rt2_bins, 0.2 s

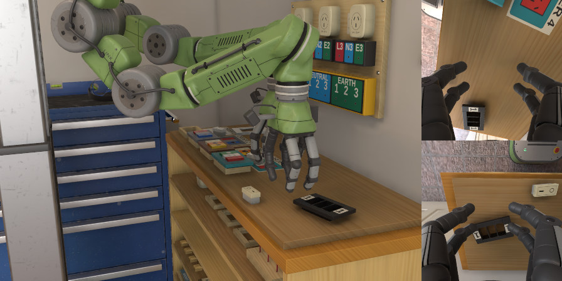R 367 -398 97, 0 0 -100, -3 100 0, 50, tips 18 -33 146, 18 33 147, -18 34 146, -18 -34 147. L 432 -215 88, 0 2 -100, 94 33 0, 75, tips 18 45 147, 18 -45 147, -18 -45 147, -18 45 147. Base. Camera -22 -1155 391, 29 92 -25, 95 -30 -2

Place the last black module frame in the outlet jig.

0 128 128 128 128 128 128 153 128 128 128 128 128 128 128 128 128 128 128 128 130 117 125 127 128 121 105 128 128 128 128 128 128 128 128 128 128 128 128 128 128 128
